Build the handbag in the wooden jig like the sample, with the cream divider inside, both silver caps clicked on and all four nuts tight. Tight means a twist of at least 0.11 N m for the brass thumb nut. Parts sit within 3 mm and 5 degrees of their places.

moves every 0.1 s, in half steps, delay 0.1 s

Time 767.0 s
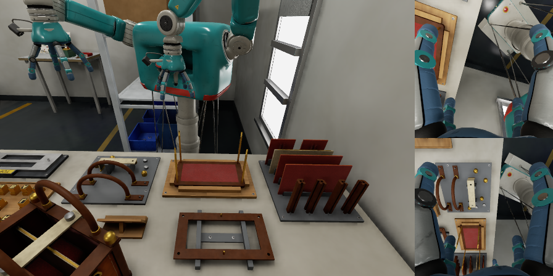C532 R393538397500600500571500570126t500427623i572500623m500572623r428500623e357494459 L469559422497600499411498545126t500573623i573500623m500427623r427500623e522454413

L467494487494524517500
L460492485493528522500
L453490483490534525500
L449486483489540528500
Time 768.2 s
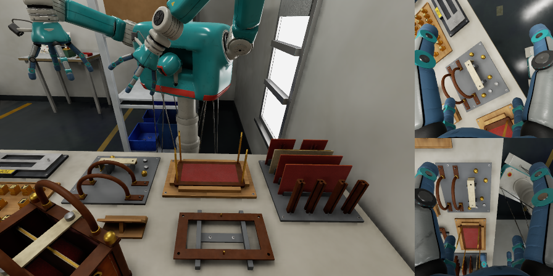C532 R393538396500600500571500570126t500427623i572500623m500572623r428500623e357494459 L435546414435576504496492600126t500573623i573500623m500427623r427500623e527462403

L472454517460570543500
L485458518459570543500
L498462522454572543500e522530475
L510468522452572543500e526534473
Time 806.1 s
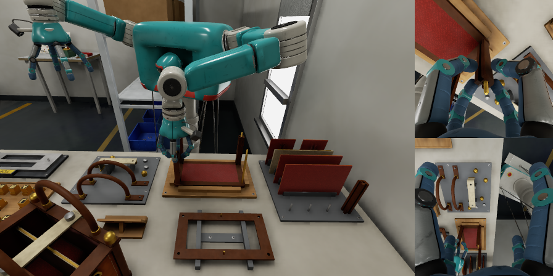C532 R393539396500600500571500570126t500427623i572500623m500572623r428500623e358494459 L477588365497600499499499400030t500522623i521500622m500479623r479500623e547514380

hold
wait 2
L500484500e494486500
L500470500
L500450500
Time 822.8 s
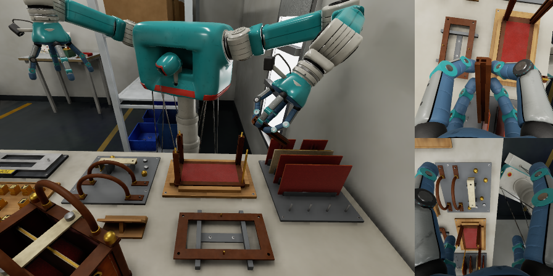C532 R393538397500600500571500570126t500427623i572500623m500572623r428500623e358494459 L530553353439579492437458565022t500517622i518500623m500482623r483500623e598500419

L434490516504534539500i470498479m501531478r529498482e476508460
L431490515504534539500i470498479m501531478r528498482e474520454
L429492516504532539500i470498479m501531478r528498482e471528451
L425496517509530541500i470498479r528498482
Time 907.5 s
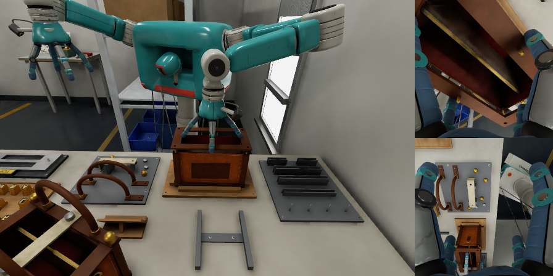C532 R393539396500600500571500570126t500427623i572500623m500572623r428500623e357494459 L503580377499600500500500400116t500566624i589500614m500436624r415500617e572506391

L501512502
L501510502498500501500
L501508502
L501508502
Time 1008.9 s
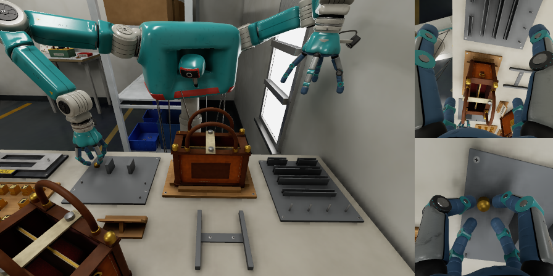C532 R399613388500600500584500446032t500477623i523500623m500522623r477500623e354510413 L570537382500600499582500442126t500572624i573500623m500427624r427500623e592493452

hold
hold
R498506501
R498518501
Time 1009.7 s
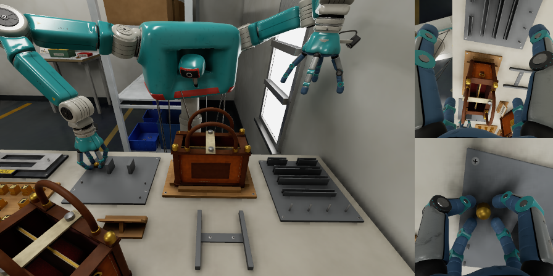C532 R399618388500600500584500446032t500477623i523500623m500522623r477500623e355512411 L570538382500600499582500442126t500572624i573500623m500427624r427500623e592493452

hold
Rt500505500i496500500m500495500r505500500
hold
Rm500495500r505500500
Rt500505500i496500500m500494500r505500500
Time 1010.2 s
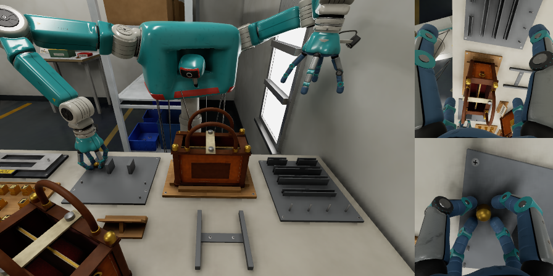C532 R399618388500600500584500446026t500481623i521500623m500520623r480500623e355512411 L570538382500600499582500442126t500572624i573500623m500427624r427500623e592493452

Rt500505500i496500500m500495500r505500500
Ri496500500m500494500r505500500
Rt500505500i496500500m500494500r506500500
Rt500500499i496500500m500499499r501500499
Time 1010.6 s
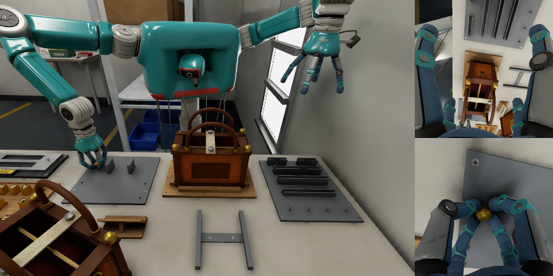C532 R399618388500600500584500446017t500485623i517500623m500515624r485500624e355512411 L570538382500600499582500442126t500572624i573500623m500427624r427500623e592493452

Rt500499499i496500500r500500499
Rt500504498i496500498m500492496r506500497
Rt500509496i491500495m500486494r513500494
Rt500511496i490500494m500485493r515500493
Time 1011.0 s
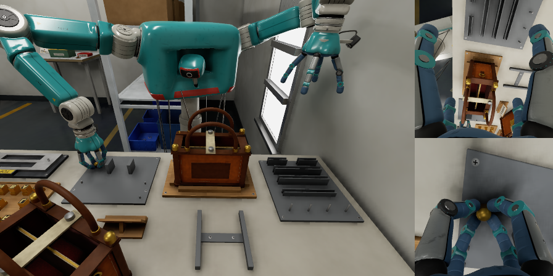C532 R399618388500600500584500446016t500485623i515500623m500515623r485500623e355512411 L570538382500600499582500442126t500572624i573500623m500427624r427500623e592493452

R500490500m500486494
R500480500i490500495r513500494
R507464502
R520446503m500486492
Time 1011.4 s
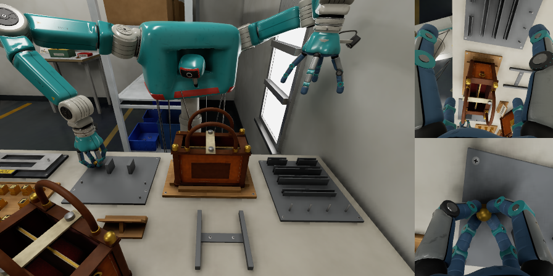C532 R399617388500600500584500446013t500487623i514500622m500513624r487500623e354512412 L570538382500600499582500442126t500572624i573500623m500427624r427500623e592493452

R541436502
R561438503e517484483
R573442502
R584446503t500510495i489500494m500486493r514500493
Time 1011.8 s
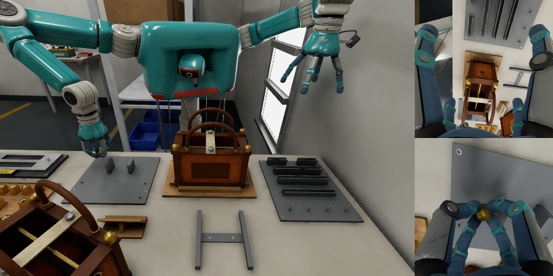C532 R408604388500600500584500446013t500486623i514500622m500513623r487500623e355507412 L570537383500600499582500442126t500572624i573500623m500427624r427500623e592494452

R589450505
R589450503
R589450503m499485492r515499492
R589452503
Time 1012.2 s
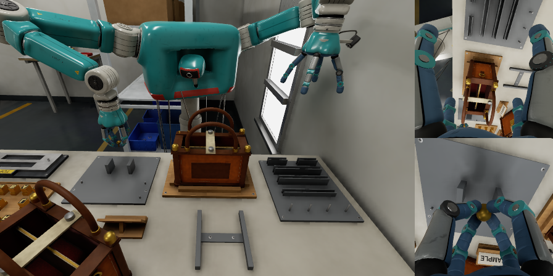C532 R427593388499600500584500446013t500487623i514500622m500513623r487500623e364507402 L570537382500600499582500442126t500572624i573500623m500427624r427500623e592494452

R589450503
R587450504
R587450504
R589450505e582480463
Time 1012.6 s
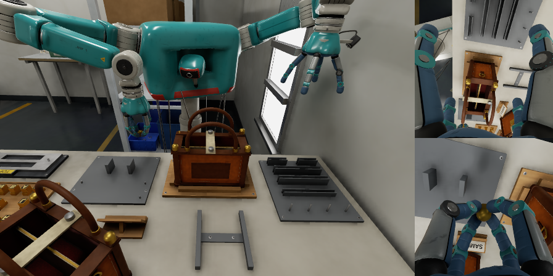C532 R450581388499600500584500446013t500487623i514500622m500513623r487500623e383505388 L570538382500600499582500442126t500572624i573500623m500427624r427500623e592494452

R587452504e585476470
R587452504
R576460504
R561472503
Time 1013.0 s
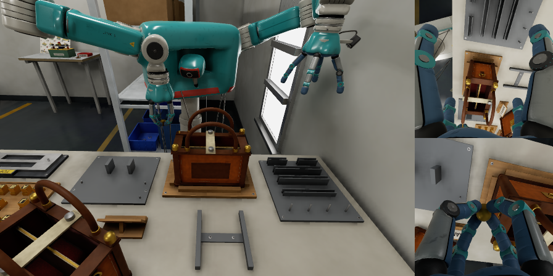C532 R467572389499600500584500445013t500487623i514500622m500513623r487500623e397501384 L570538382500600499582500442126t500572624i573500623m500427624r427500623e592493452

R542496504t500511494i489499494m499485493r515499492
R522524502
R507538502
R501534502
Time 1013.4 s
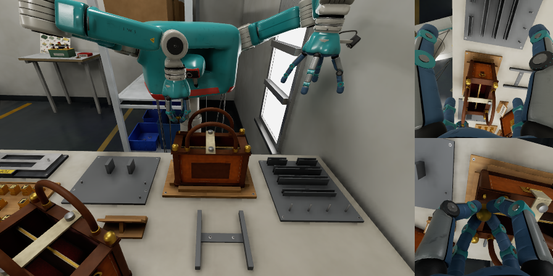C532 R477572389499600500584500445013t500487623i514500622m500513624r487500623e407502381 L570538382500600499582500442126t500572624i573500623m500427624r427500623e592493452

R499520503
R499506503
hold
hold
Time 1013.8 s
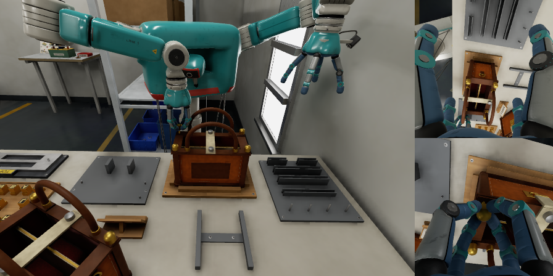C532 R477577389500600500584500446013t500487623i514500622m500513624r487500623e408505380 L570538382500600499582500442126t500572624i573500623m500427624r427500623e592493452

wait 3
Ri489499494m499485492r515499492
hold
Ri489499494m499485492r515499492
Ri489499494m499485492r515499492
R497498503i489499494m499485492r515499492
R497500503494500500500i489499494m499485492r515499492
R499502503485500501500i489499494m499485492r515499492
R499504503487500500500i489499494m499485492r515499492
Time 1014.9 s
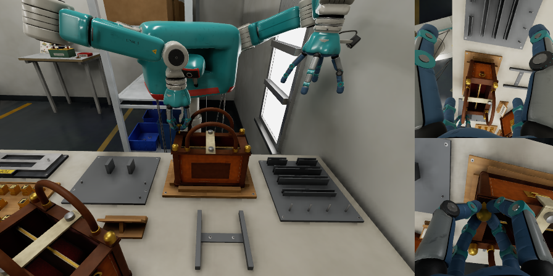C532 R477578389500600498584499446013t500487623i514500622m500513624r487500623e408505380 L570538382500600499582500442126t500572624i573500623m500427624r427500623e592493452

R499510503492502501500i489499494m498485492r515499492
R498512501i489499494m498485492r515499492
R499510503498504501500i489499494m498485492r515499492
R499506503499516498500i489499494m498485492r515499492
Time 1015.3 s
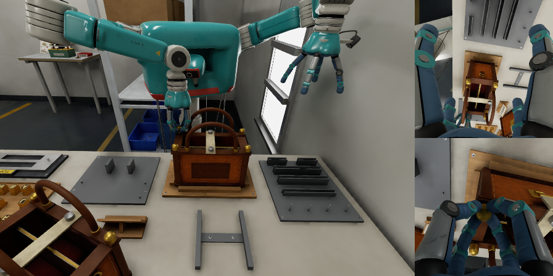C532 R477580389499600491583496445012t500487623i514500622m500513624r487500623e410505380 L570538382500600499582500442126t500572624i573500623m500427624r427500623e592493452

R498500501499526498500i488499494m498484491r515499491
R498500501501526497500t500511494i487499493m498482490r517499490e503496501
R498500501501520497500t500512494i486499493m498482490r517499490
R498500501499512498500i486499493m498482490r517499490
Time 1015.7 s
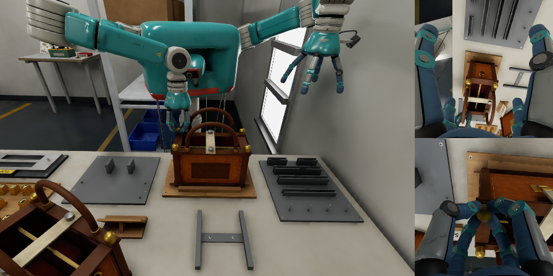C532 R477581389499600491574495433012t500487623i514500622m500513624r488500623e410505380 L570538382500600499582500442126t500572624i573500623m500427624r427500623e592493452

Ri486499493m498482490r517499490
Ri486499493m498482490r517499490
Ri486499493m498482490r517499491
Rt500509496i490499495m499486493r513499493 L498498501t500496499i496500500m500504499r505500500
Rt500503499i496500499m500495498r505500498 L493502498503494501500t500488499i488500500m500512499r513500500
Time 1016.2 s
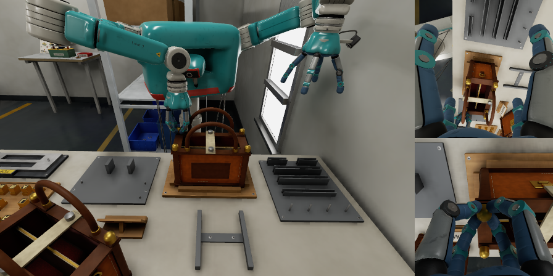C532 R477581389499600491570494429012t500487623i514500622m500513624r488500623e410505380 L570538382500600499582500442126t500572624i573500623m500427624r427500623e592493452

Rt500499500i501500500m500501500r499500500 L488506496503488501500i488500500
R498490501t500498500i502500500m500502500r498500500 L485510493503484501500t500490500i489500500m500511500r511500500
R496478501501500497500t500500499i500500499m500499500r501500500 L483512494503482503500t500493500i489500500m500512500r511500500
R494470500505500485500t500500499i500500499m500500499r500500499 L481512494505480502500t500494500i489500500m500513500r512500500
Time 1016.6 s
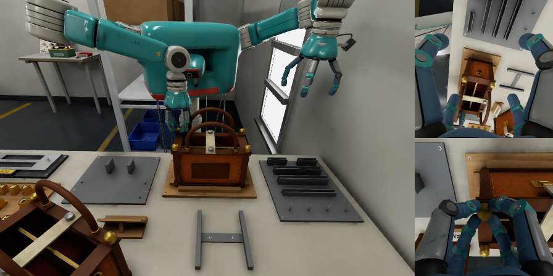C532 R477580389499600491570494429017t500485623i516500623m500516624r486500624e410505380 L568540381498600501587502450106t500560623i559500623m500441623r441500623e590494450

R488470502508498469500t500500499r499500499 L481510494505480502500t500495500i489500500m500512500r512500500
R484478502507490461500t500499500i500500501m500503499r497500499 L478510493503482501500t500495500i489500500m500512500r512500500
R484484502504480460500t500498501m500502500r497500500 L481510494503482501500t500493500i489500500m500512500r512500500
R490488502497462469500 L483512494505480502500t500492500i488500500m500512500r512500500
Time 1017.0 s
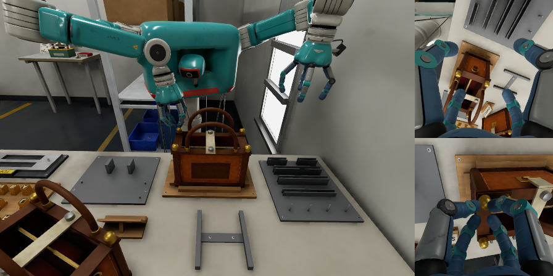C532 R475575389522597496571481432017t500485622i516500622m500515623r485500622e396505383 L563543379497600504593505464085t500553623i547500623m500455623r455500623e587496447

R494492500489444481500 L485512493505480502500t500491500i488500500m500512500r512500500
R496496501478426491500 L483512494503482503500t500491500i488500500m500512500r512500500
R498498501469412497500e497498503 L483510494503482503500t500489500i487500500m500512500r512500500
R501496502466406500500i501500500 L483510494505482502500t500488500i487500500m500512500r513500500
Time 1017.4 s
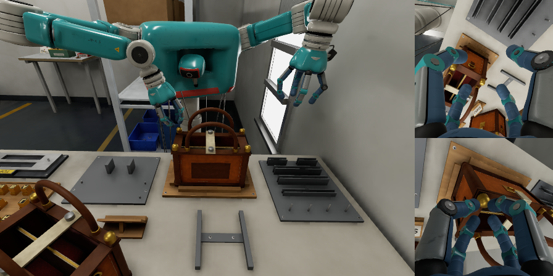C532 R474574389535594500591466475019t500484623i516500623m500516624r484500623e385507387 L560546378493600507597508478061t500542623i534500624m500468623r468500623e584498444

R501496502464408501500 L483512494504482500500t500488500i487500500m500512500r513500500
R499498503463406499500 L483512494503480501500t500488500i488500500m500511500r508500500
R499496503463404499500 L483512494503480503500t500488500i494500500m500506500r506500500
R501496502464406501500e502496499 L483512494503482503500t500488500i495500500m500504500r504500500
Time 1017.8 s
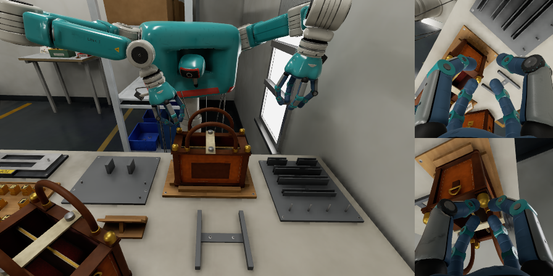C532 R474573389535594500582469549019t500484623i516500623m500517624r484500623e385507387 L556549376491599509599510493034t500528623i520500624m500481624r480500624e580500442

R500496500464406501500 L483512494505482502500t500498499i495500498m500505498r506500498
R500496500463406499500 L483510494503482503500t500494497i487500494m500513494r513500494
R498498501463408499500 L481510494503482503500t500498499i497500499m500502499r503500499
R499496503463408499500e498498501 L481510494503480503500t500491497i491500496m500508496r508500496
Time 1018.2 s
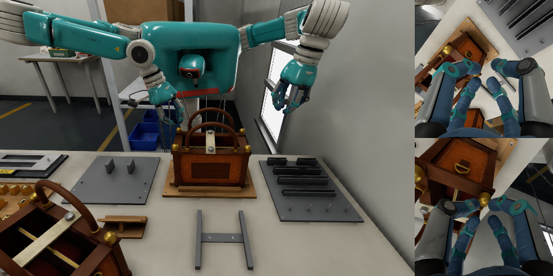C532 R474573389535594500527490596019t500484623i517500623m500517624r484500623e385507387 L552552374487599511599512507018t500520622i512500621m500489621r489500621e577503439

R499496503464406501500 L483512494503480503500t500488495i487500493m500512493r513500493
R501498502464406501500 L483512494503482503500t500485493i482500488m500518488r518500488
R501502502463406499500 L483512494501482504500t500505503i507500503m500494503r493500503
R503506501463406499500e506502498 L483510494501482504500t500507505i511500505m500491505r489500505
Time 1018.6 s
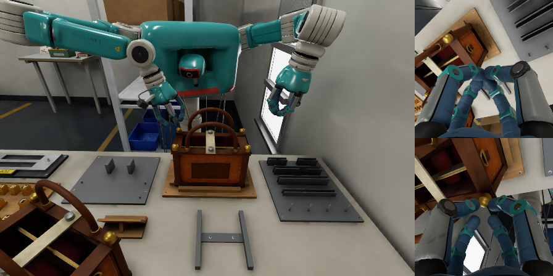C532 R474573389535594500457516589019t500484623i517500623m500517624r484500623e385507387 L548556372483598511596514522003t500509618i505500618m500493618r495500618e573505437

R503508503466410500500 L483510494501482504500
R505508502470422500500 L483512494501480504500t500502502
R503508501474434499500 L483512494501480504500
R501506502481454501500 L481512494502482506500m500499500
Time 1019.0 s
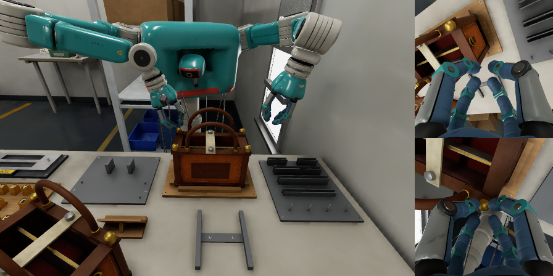C532 R475576389535594500414532540019t500484623i517500623m500517624r484500623e386508386 L544559370478597510592517537018t500516623i516500623m500485623r484500623e572508436

R501502502489474500500 L481510494502482506500
R501500502496488500500 L483510496501482504500
L483512494500482504500
L483512494500480504500
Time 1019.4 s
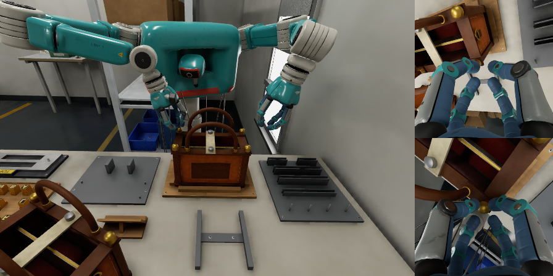C532 R475577389536593500409535521019t500484623i517500623m500517624r484500623e386509386 L540562369474596508585519549019t500516623i516500623m500484623r484500623e571510436

R499498503500500500500 L483510494501480504500
L483512496502482506500
L483512494502482506500
L483512494501482504500
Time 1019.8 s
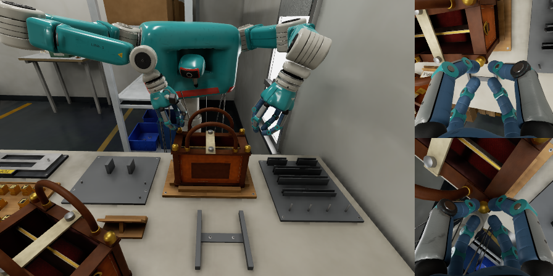C532 R475577389536593500409535521019t500484623i517500623m500517624r484500623e386509386 L536565367469595505576522561019t500516623i516500623m500484623r484500623e570512435

L481512494501480504500
L482514496501480504500
L483518496500482504500
L488522496500486504500
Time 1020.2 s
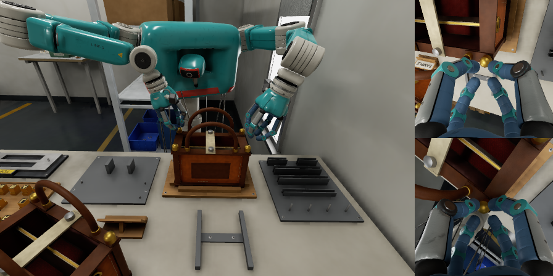C532 R475577389536593500409535521019t500484623i517500623m500517624r484500623e386509386 L532569365466594501565523572019t500516623i516500623m500484623r484500623e570514435

L493524498501490502500
L496522500
L496518501
L499510503
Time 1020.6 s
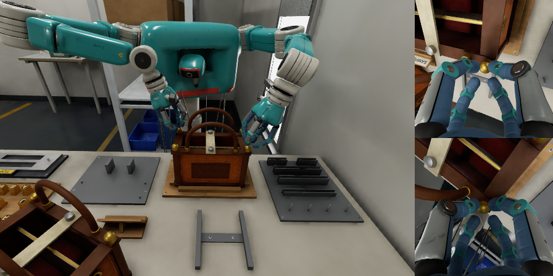C532 R475577389536593500409535521019t500484623i517500623m500517624r484500623e386509386 L531574364464593499560524576019t500516623i516500623m500484623r484500623e570517435

hold
hold
hold
R503508503t500505500i495500501m500494500r504500501 L496508500501500502500t500495500i495500500m500505500r505500500
R507518502503506501500i495500501 L492518501498508501500
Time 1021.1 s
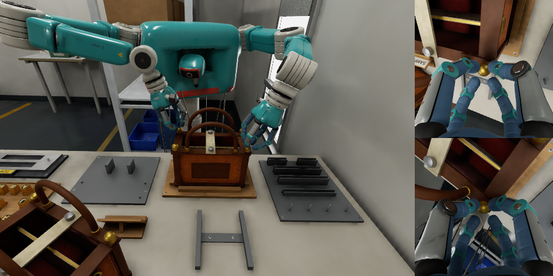C532 R475577389536593500409535521019t500484623i517500623m500517624r484500623e386509386 L531576364464593499561524576019t500516623i516500623m500484623r484500623e570518435

R504514500517542500500t500505500i495500500m500494499r505500500e507506495 L494514500483544500500t500495500i495500500m500505500
R501502502532582499500t500501499i498500499m500498499r506500499e502502499 L498504501468582501500t500498499i498500499m500502499r502500499
R501502502539600501500t500505497i492500496m500491496r507500496 L499502503461600499500t500494497i492500496m500508496r508500496
R501502502540602500500t500510495i486500492m500485492r513500493 L498502501460602500500t500490494i485500492m500515492r514500492
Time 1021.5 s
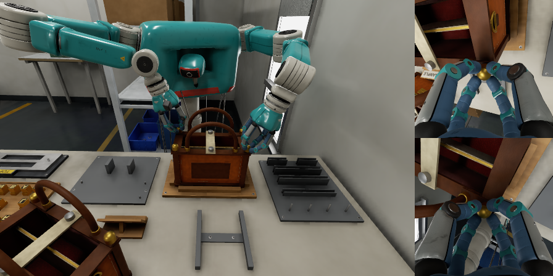C532 R476579389536593500421530553014t500487624i514500624m500514624r486500624e387510385 L530578364463593500581532550014t500514624i514500624m500486624r486500624e568521434

R500500500540604500500t500513493i481500489m500480488r517500489 L498500501460602500500t500488493i483500490m500519489r518500490
R501500502539604502500i482500490m500480489r517500490e499500498 L496500501460602500500
R501500502541604502500i483500491 L496500501460604500500r516500491
R501500502540602500500r515500492 L498500501459604498500i485500492m500516491
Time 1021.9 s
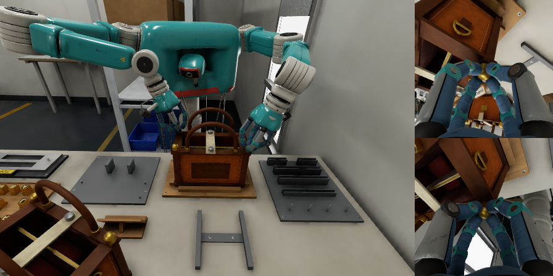C532 R476579389536593500483507598012t500488622i513500623m500514624r488500623e387511385 L530578364463593499589535470012t500513623i512500622m500487623r487500623e569523434

R499502503540604500500 L498500501459604498500i486500493
R501502502541604502500t500510495i482500490m500480489r512500494 L498502501460604500500
R501502502541602502500t500509496i483500491m501482490r511500495e506502498 L496504501460604500500t500491496i490500496m500509496r508500496
R501504502540602500500t500504498i490500495m501489494r504500498 L496506501460604500500t500494497i494500498m500505498r504500498
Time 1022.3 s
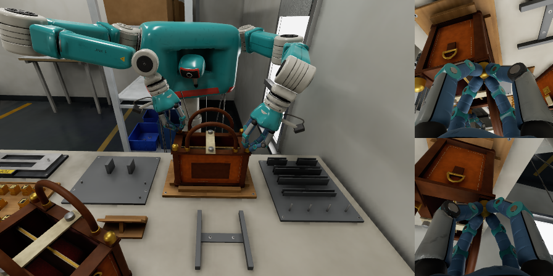C532 R476579389535594500557479580009t500489622i513500623m500512624r490500622e387513385 L530577364463593499539515409009t500512623i512500622m500489622r489500622e569524434

R501506502540604500500t500504499m501493496 L496506501461604499500
R501506502540604500500 L496506500461602499500
R503506501540604500500 L496508500460604500500i493501497
R503508501543602501500e501506497 L496508500460604500500t500496498i492501496
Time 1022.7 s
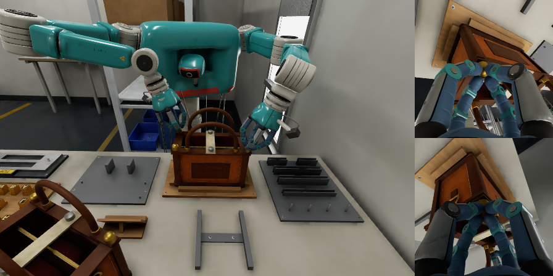C532 R476578389536593499593465509007t500489622i511500622m500510623r490500622e387513385 L530577364464593500463486408008t500511622i512500623m500489622r490500621e569525434

R503508501542602499500t500505498i494500498m501494497e506504498 L496508500460604500500
R503508501540604500500i493500497m500494497r506500498 L496508500460604500500m500506498r505500498
R503510501540604500500 L496508500460604500500
R503510501542604499500 L494508500461604499500
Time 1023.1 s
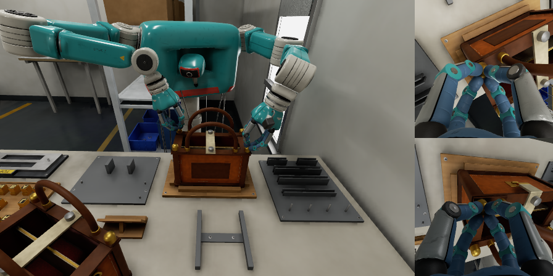C532 R476578389535594499568473432007t500489623i510500622m500509622r490500621e387513385 L531577364464593499412466468006t500509621i512500622m500490621r490500621e569525435

R503510501542602499500 L494508500462604501500
R503510503542602499500m500494497e506508498 L494510500460604502500m500506497
R503510503542604499500 L494510500460604500500
R503510503542604499500 L494510500460604500500
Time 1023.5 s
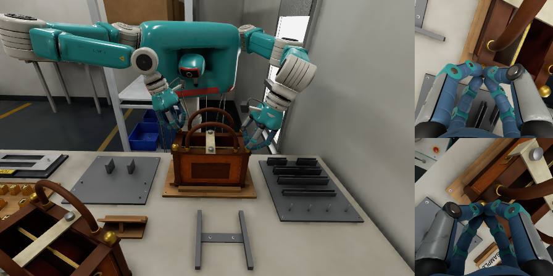C532 R476578389535594499499499400004t500491622i508500622m500509622r490500621e386515385 L531577364464593499419469549005t500507620i511500622m500489622r491500621e569526435

R503510503542604499500 L493508498461604499500r504500499
R505510502540596500500 L494510500464598501500
R505510502525558499500 L492510501477560502500
L492510501492522501500
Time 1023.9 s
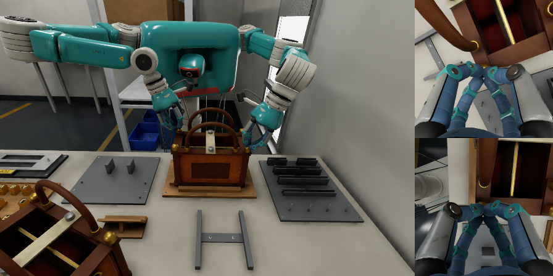C532 R476578389535594499431526432003t500492622i508500621m500508621r489500622e386516385 L531577364464593499477492597004t500507620i509500621m500490622r491500621e569527435

R506510504502504499500i496500498
hold
hold
R501500504e500494500 L498500501t500500501i496500498
